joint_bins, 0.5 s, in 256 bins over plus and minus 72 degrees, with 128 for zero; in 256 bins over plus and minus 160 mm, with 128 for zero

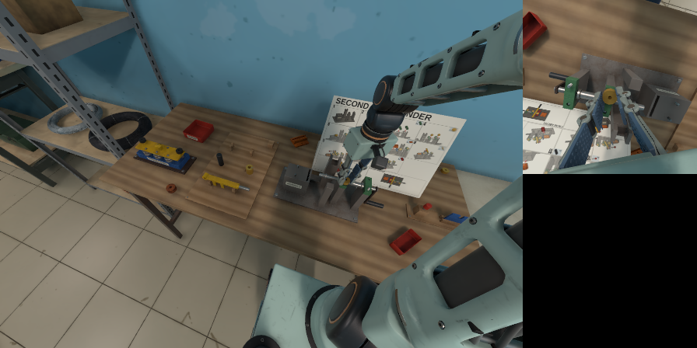R joints 22 11 29 121 -7 50 162, 411 27 155, 0 -1 -100, -48 88 -1, 24. Torso joints 343. Base. Camera -10 161 641, 56 21 -80, 34 -94 0

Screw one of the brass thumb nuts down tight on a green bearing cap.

133 129 134 128 126 128 100 67 128 128 128 128
